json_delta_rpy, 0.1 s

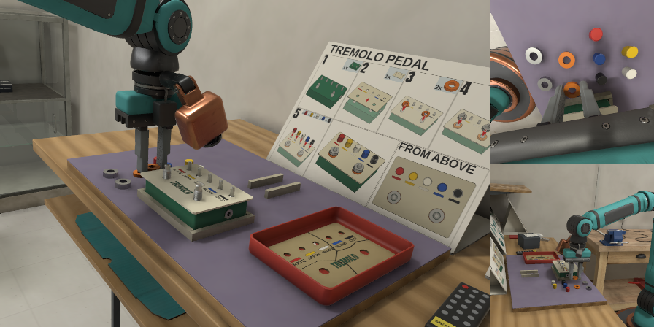R 589 257 54, 0 0 -100, 99 15 0, 25. Camera 354 -377 312, 52 78 -34, 85 -52 11

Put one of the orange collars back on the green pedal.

{"arm": {"position": {"x": 1.0, "y": -15.7, "z": 10.7}, "grip": 0.00}}
